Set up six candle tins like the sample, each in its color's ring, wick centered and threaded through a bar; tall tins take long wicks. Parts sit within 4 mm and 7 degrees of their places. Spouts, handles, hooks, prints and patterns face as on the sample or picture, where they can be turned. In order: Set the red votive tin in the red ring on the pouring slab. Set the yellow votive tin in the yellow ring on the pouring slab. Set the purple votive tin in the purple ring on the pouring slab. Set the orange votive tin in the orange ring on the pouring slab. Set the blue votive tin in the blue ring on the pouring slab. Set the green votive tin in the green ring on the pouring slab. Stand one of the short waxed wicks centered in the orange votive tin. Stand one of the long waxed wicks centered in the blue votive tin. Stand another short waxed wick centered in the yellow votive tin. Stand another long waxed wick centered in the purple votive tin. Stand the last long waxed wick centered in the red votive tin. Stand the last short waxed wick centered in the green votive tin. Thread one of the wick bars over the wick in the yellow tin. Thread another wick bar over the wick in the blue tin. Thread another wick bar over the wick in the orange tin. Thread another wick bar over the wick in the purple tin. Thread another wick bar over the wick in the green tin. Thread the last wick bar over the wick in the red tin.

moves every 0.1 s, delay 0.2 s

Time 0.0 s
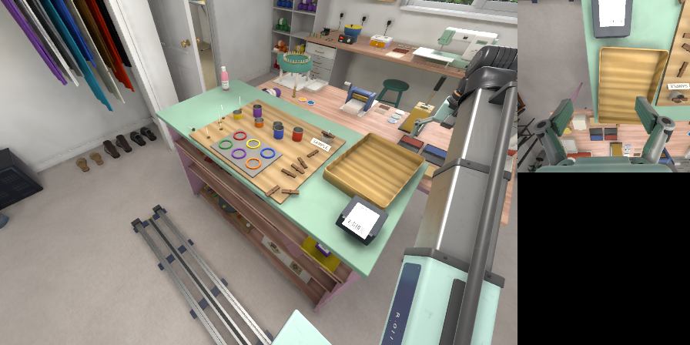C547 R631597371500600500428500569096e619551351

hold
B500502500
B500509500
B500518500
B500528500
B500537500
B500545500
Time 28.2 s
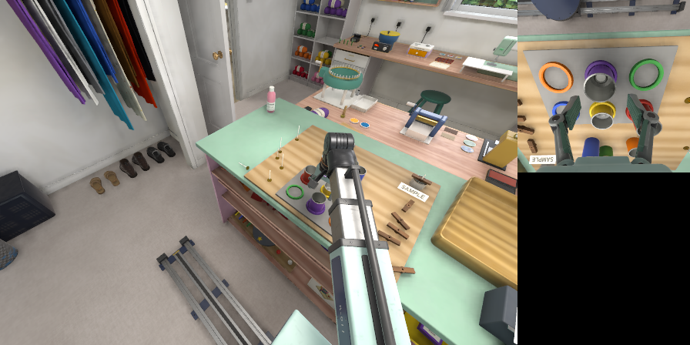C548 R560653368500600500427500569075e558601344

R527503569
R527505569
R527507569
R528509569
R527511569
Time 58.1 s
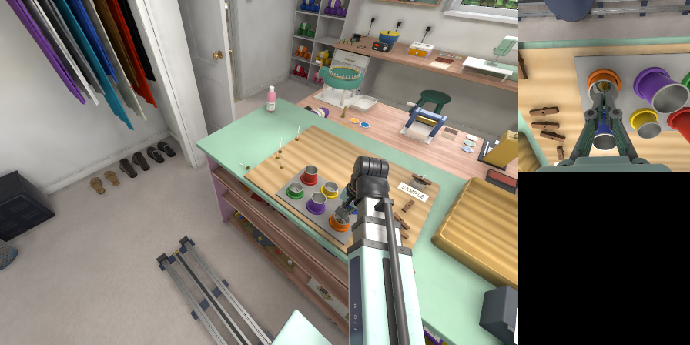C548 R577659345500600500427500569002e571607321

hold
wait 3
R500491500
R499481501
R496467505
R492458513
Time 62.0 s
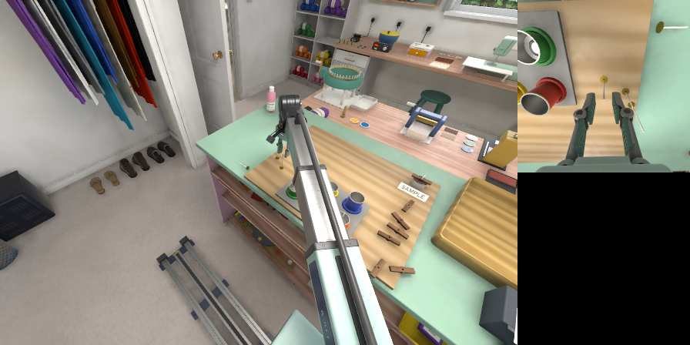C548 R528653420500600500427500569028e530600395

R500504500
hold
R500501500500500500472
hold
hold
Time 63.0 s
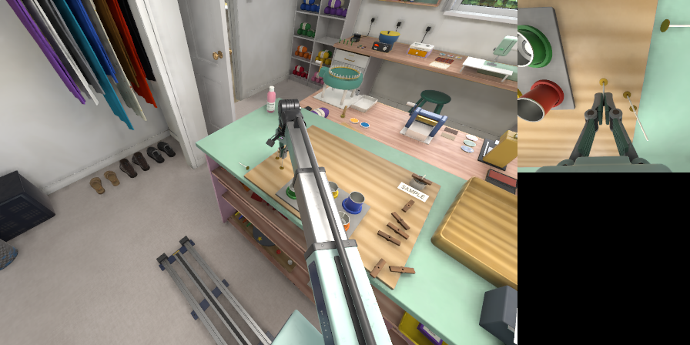C548 R528656420500600500427500569002e530603395

R501490499
R503478497
R511463491
R520453483
R533452472
R543458463
R551468456
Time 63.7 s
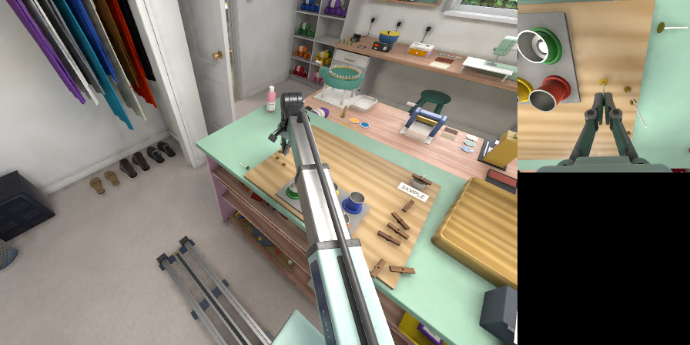C548 R531647417500600500427500569002e533595393

R556476453
R558482451
R558485451
R559487450
R559488450
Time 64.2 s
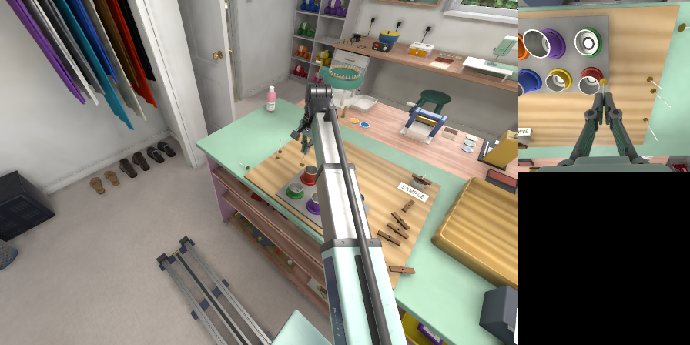C548 R550634402500600500427500569002e549584377

R559488449
R559489450
R559492450
R559498450
R555512453
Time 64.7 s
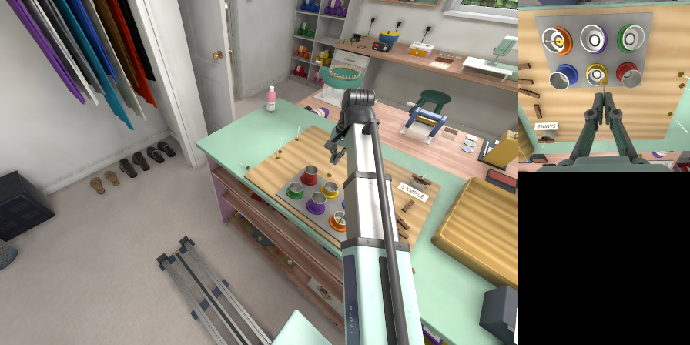C548 R573629382500600500427500569002e569580359

R548526459
R533541472
R519550484
R508548493
R503538498
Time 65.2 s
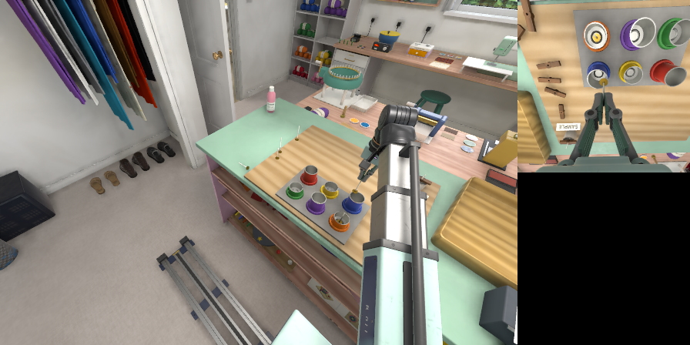C548 R593635365500600500427500569002e586585342

R501523499
R500512500
hold
hold
hold
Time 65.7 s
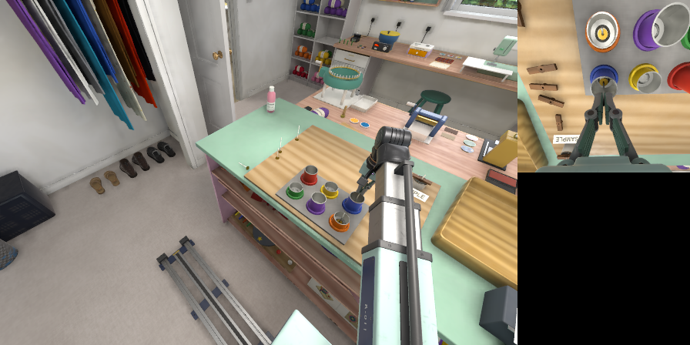C548 R595648363500600500427500569002e587597340

hold
R499503500
R499506500
R499509500
R500510500
R500509500
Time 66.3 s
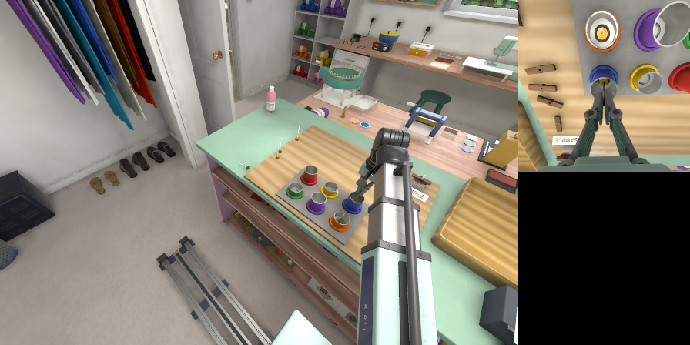C548 R595649364500600500427500569002e587598340

R500507500
R500505500
R500503500500500500522
hold
hold
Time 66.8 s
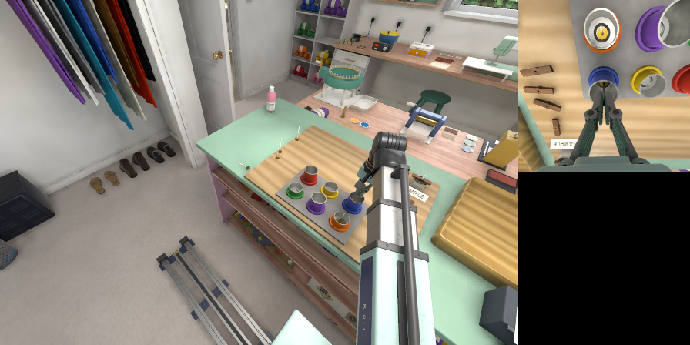C548 R595653363500600500427500569002e587601340

hold
hold
hold
R500491500
R500481501
R496466505
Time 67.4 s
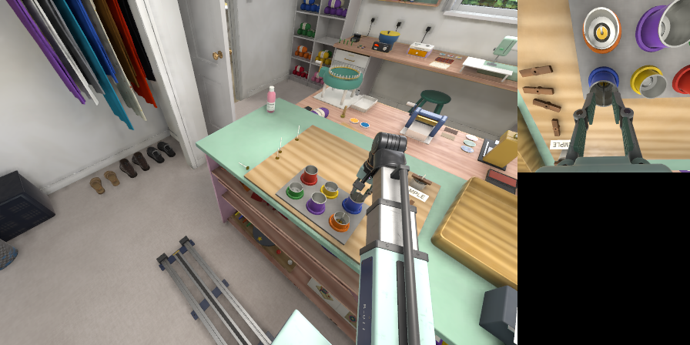C548 R595653364500600500427500569028e587601340

R490456511
R477461523
R465472535
R456487545
R452497550
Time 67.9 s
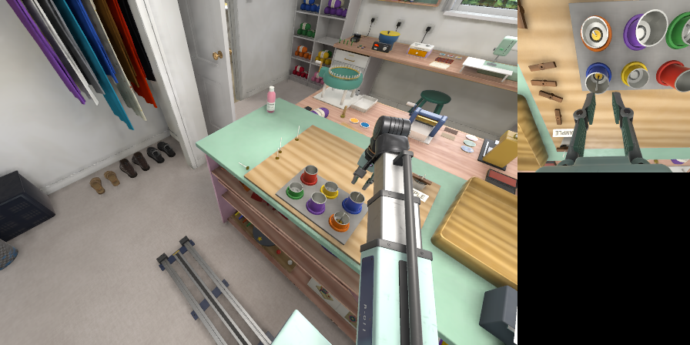C548 R591640368500600500427500569028e585591343

R451504551
R450508552
R449511552
R449512552
R449512552
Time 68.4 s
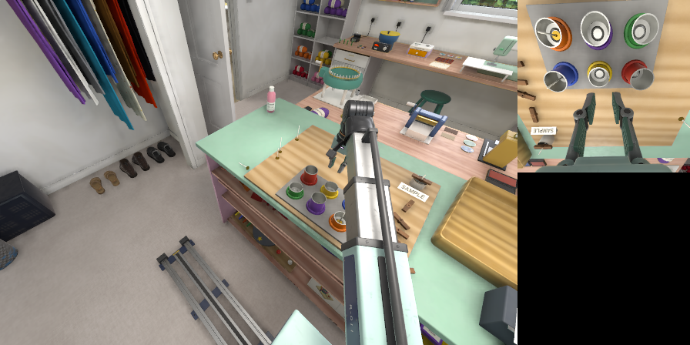C548 R572640387501600499427501569028e570588361

R450511552
R450512552
R450512552
R450512551
R450512551
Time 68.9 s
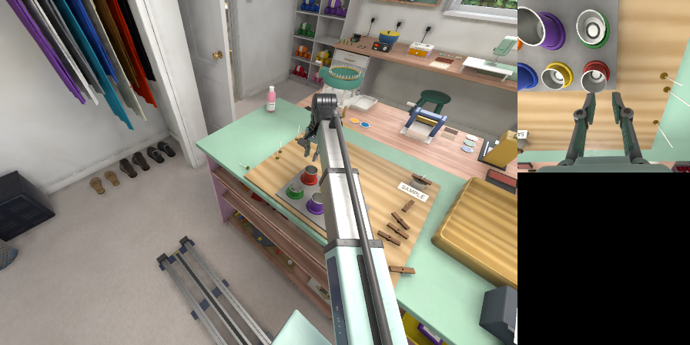C548 R553644407501600499427501569028e554592381

R450513551
R451513551
R454513547
R459514542
R471516530
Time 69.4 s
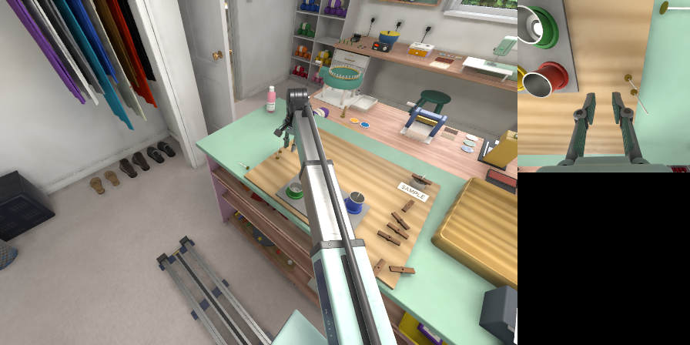C548 R534649427501600499427501569028e537596401

R481516519
R491512509
hold
hold
hold
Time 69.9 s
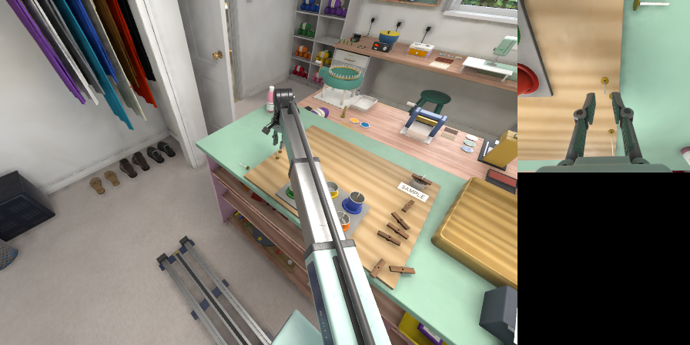C548 R524655437500600500427501569028e527600412

hold
R500506500
R501511500
R501517500
R500519500
R500517500
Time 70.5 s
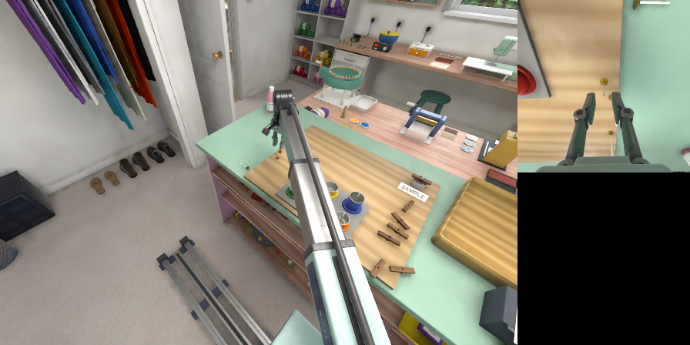C548 R524656437500600500427500569028e526602412

R500513500
hold
hold
hold
R500501500500500500472
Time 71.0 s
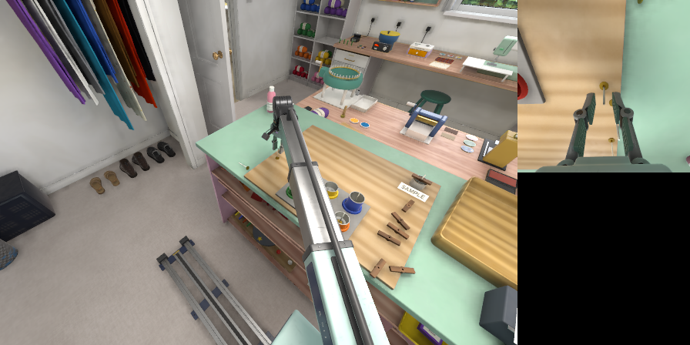C548 R524662437500600500427500569028e526608412

hold
hold
hold
hold
hold
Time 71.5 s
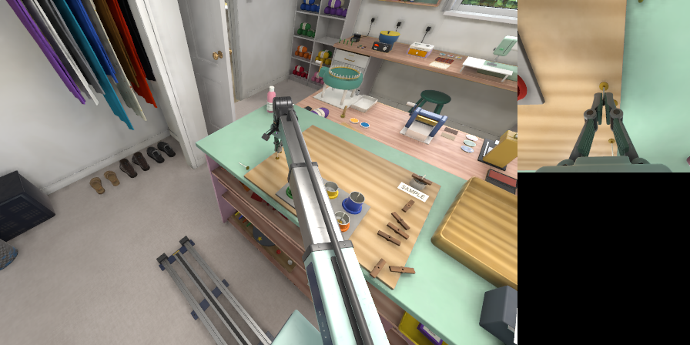C548 R524663437500600500427500569002e526608412

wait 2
R500491500
R501480498
R508467491
R517460481
R529460469
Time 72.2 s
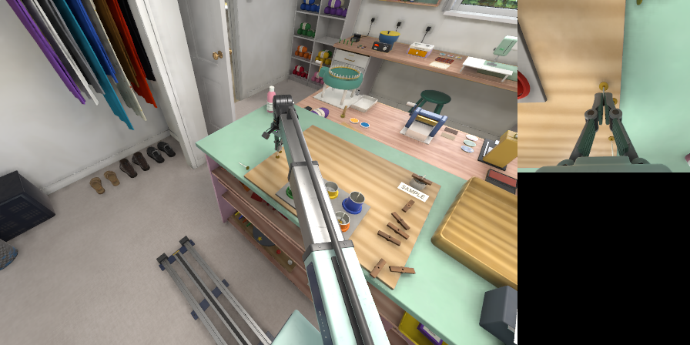C548 R524659436500600500427500569002e526606412

R538465460
R544472453
R547478450
R549482448
R549484448
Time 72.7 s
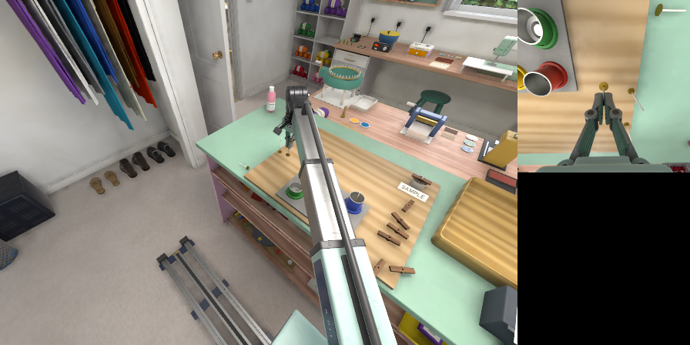C548 R536646424500600500427500569002e536594401

R550487447
R550490447
R550494447
R550499447
R549507448
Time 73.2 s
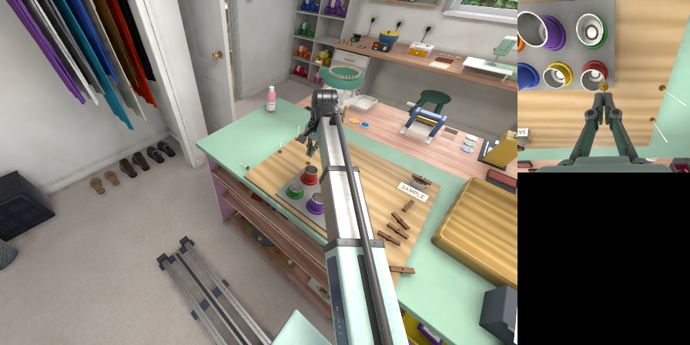C548 R554640405500600500427500569002e553589381

R546517451
R537529460
R527538471
R515537484
R508531492
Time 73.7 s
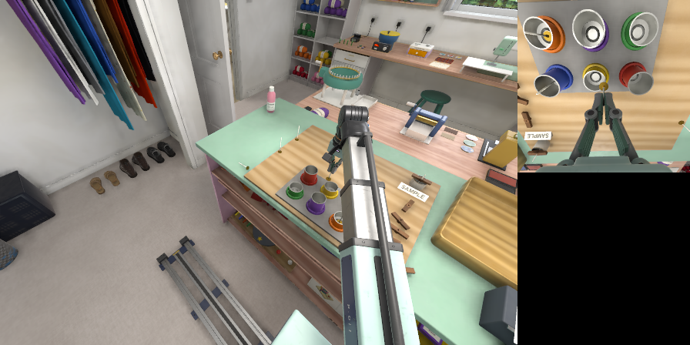C548 R573645385500600500427500569002e569593362

R503519497
hold
hold
hold
hold
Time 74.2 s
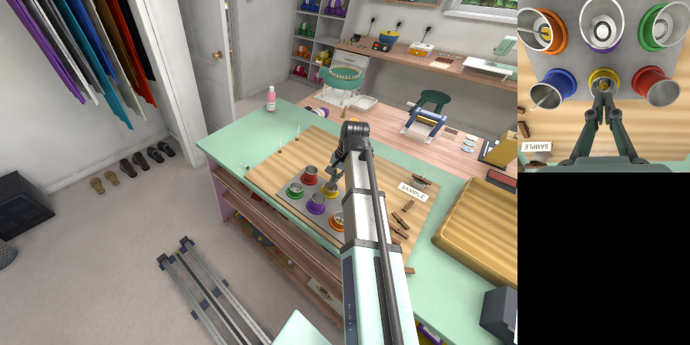C548 R576655382500600500427500569002e572602357

R500504501
R499507501
R499510501
R500510500
R500509500
R500507500
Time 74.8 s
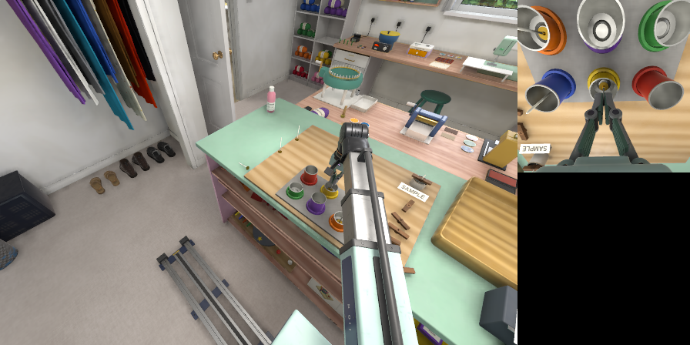C548 R576657382500600500427500569002e572603358

R500505500
R500503500500500500522
hold
hold
hold
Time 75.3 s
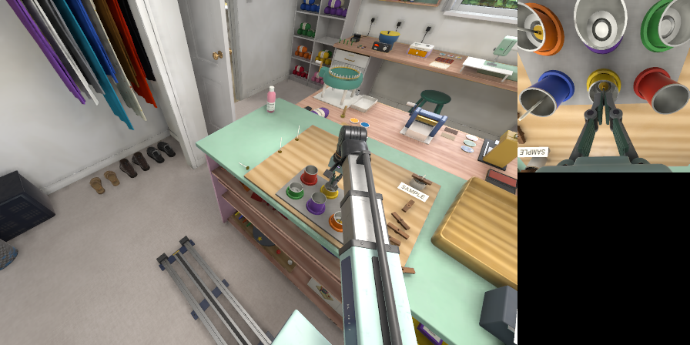C548 R576659382500600500427500569010e572606358

hold
hold
R500491500
R499480501
R496466506
R490457513
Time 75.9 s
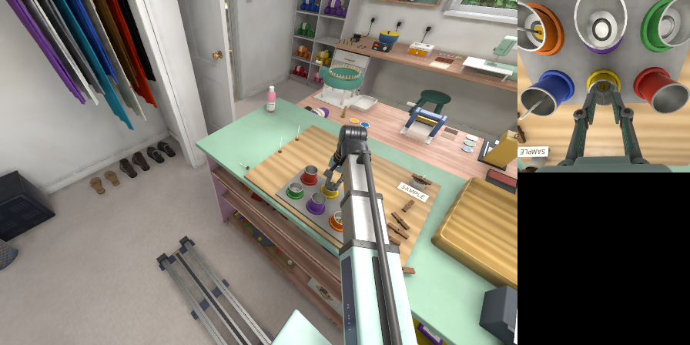C548 R576658382500600500427500569028e572606357

R480460528
R470469542
R462481553
R458489558
R457495559
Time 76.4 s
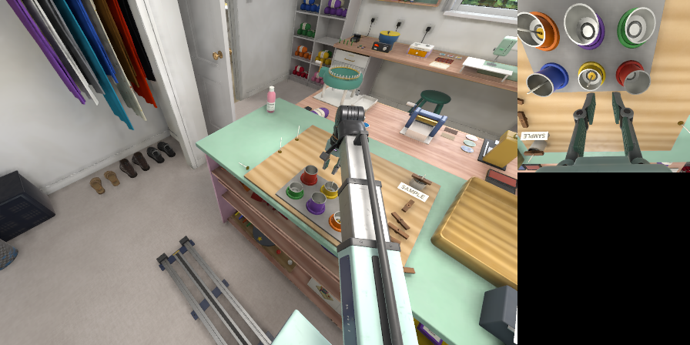C548 R570644391500600500427500569028e568594365

R457498560
R457501560
R457502560
R456503560
R457504560
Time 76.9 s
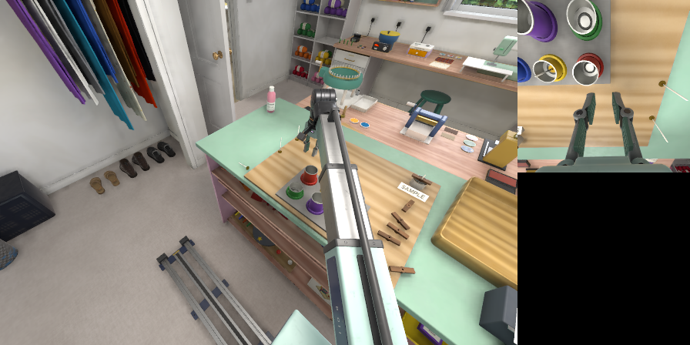C548 R553643414501600499427501569028e554591387

R456505560
R457506560
R460507556
R465508549
R474511536
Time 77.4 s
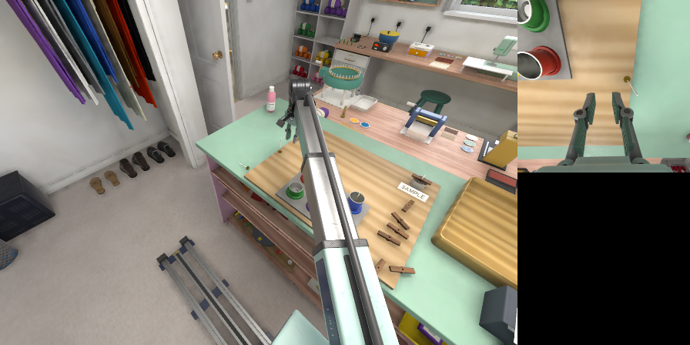C548 R536644437500600499427501569028e539592410

R484513522
R492511511
hold
hold
hold
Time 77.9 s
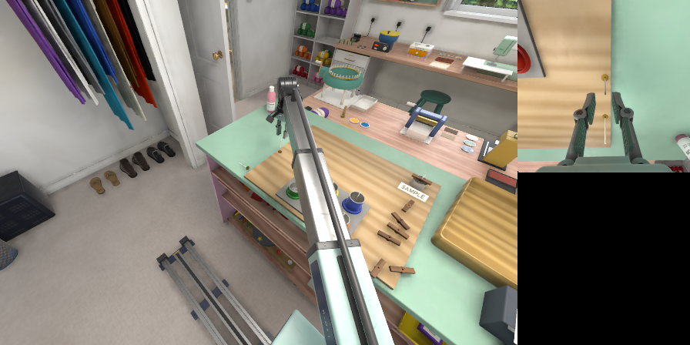C548 R528649448500600500427501569028e530595424

hold
R500505500
R500510500
R500516500
R500519500
R500517500
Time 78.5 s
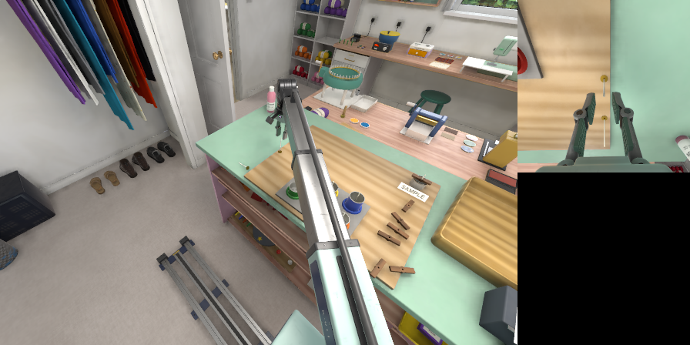C548 R528651449500600500427500569028e530597424

R500514500
hold
hold
hold
R500500500500500500472
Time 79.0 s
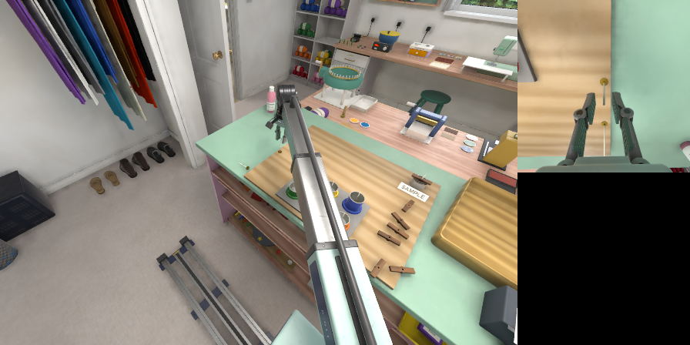C548 R528656449500600500427500569028e530602424

hold
hold
R500500500
hold
hold
hold
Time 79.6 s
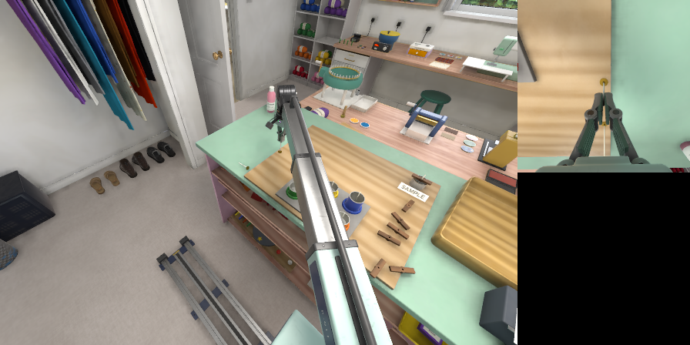C548 R528656449500600500427500569002e530602424

hold
R501492496
R503483490
R509475474
R515471458
R520472444
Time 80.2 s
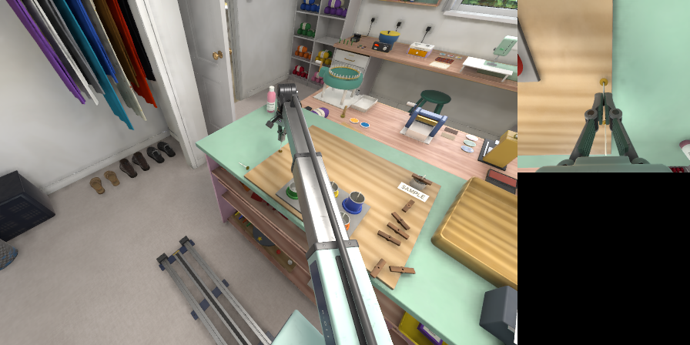C548 R528653447500600500427500569002e530601423

R522473436
R524476432
R524478431
R524479430
R524480430
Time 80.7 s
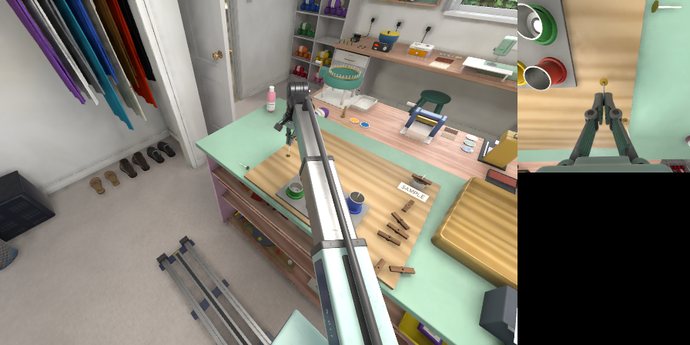C548 R536643425500600500427500569002e537591403

R525480430
R525480429
R524480429
R524481429
R525484429
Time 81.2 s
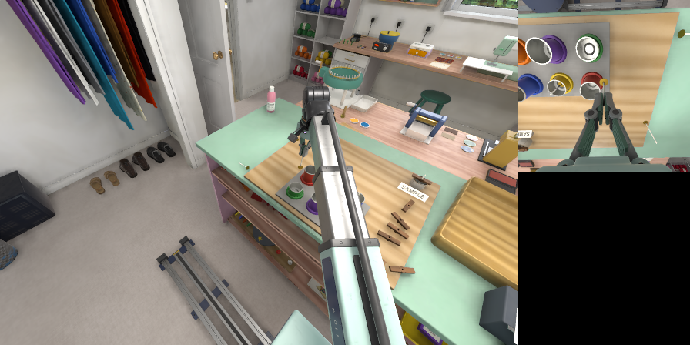C548 R546635398500600500427500569002e545585376

R524489430
R523504433
R520520441
R514538459
R508548477
